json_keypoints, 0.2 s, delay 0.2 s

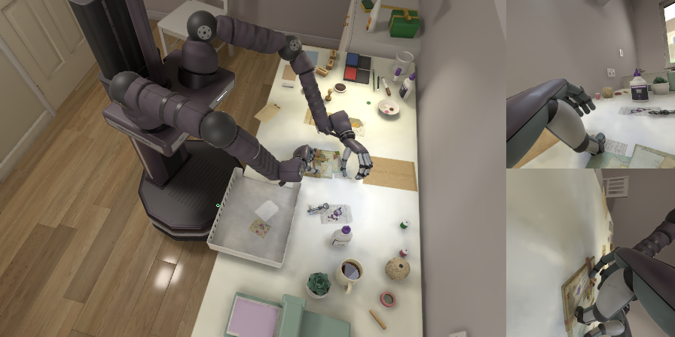R 609 139 14, 50 53 -69, -72 69 1, 39, tips 14 4 140, 14 79 140, 7 35 72, -9 34 63, -22 34 57. L 768 155 31, 32 -73 -60, -76 18 -63, 49, tips 16 -10 137, 21 -75 141, 4 -75 141, -12 -75 136, -28 -77 121. Camera 786 -651 1131, -28 48 -83, 86 52 0
{"right": {"points": [550.1, 75.6, 96.8, 630.7, 118.4, 13.6, 588.3, 159.0, 14.1], "thumb": [13.7, 3.6, 139.7], "index": [14.2, 79.3, 140.4], "middle": [6.7, 35.4, 72.3], "ring": [-8.8, 33.9, 62.8], "little": [-22.4, 33.7, 56.6]}, "left": {"points": [728.9, 242.9, 103.2, 741.5, 161.6, 9.2, 793.8, 148.9, 52.8], "thumb": [15.6, -10.4, 137.4], "index": [21.0, -74.6, 140.5], "middle": [4.1, -74.8, 140.6], "ring": [-12.4, -75.1, 136.1], "little": [-27.6, -77.1, 121.1]}}

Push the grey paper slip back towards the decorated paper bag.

{"right": {"points": [550.3, 75.5, 94.3, 630.9, 117.7, 10.9, 589.2, 157.8, 11.0], "thumb": [14.8, 3.5, 139.8], "index": [15.3, 77.0, 140.7], "middle": [6.7, 35.4, 77.0], "ring": [-8.8, 32.9, 67.4], "little": [-22.4, 32.1, 59.9]}, "left": {"points": [728.3, 242.2, 100.5, 736.3, 162.1, 2.7, 797.4, 147.0, 53.6], "thumb": [12.6, 1.4, 136.3], "index": [20.9, -74.9, 140.5], "middle": [4.1, -74.9, 140.8], "ring": [-12.4, -75.2, 136.1], "little": [-27.6, -77.3, 121.1]}}
